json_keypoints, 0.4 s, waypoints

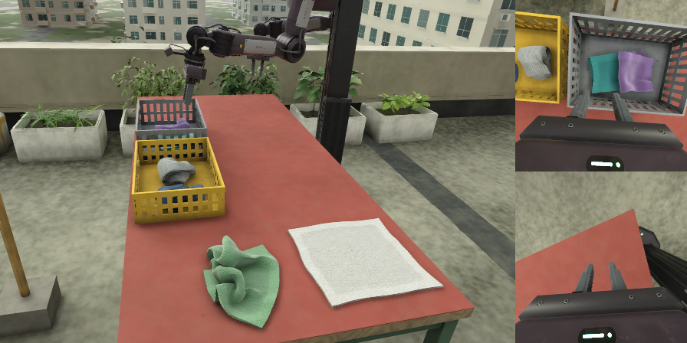R 247 -238 927, 5 0 -100, -100 4 -5, 28. L 469 414 986, 20 5 -98, 27 -96 0, 42. Base. Camera 218 1687 1391, 0 -89 -47, -100 -3 5
{"right": {"points": [240.7, -237.2, 1046.6, 270.4, -238.5, 927.9, 222.7, -236.7, 925.6]}, "left": {"points": [445.8, 407.4, 1103.8, 477.8, 384.1, 986.4, 461.1, 443.4, 986.2]}, "base": [0.0, 0.0, 0.000]}

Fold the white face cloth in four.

{"right": {"points": [253.0, -178.6, 1052.2, 284.3, -183.0, 933.4, 231.5, -173.2, 931.2]}, "left": {"points": [413.9, 350.7, 1103.1, 448.5, 329.4, 986.1, 419.3, 383.7, 983.9]}}
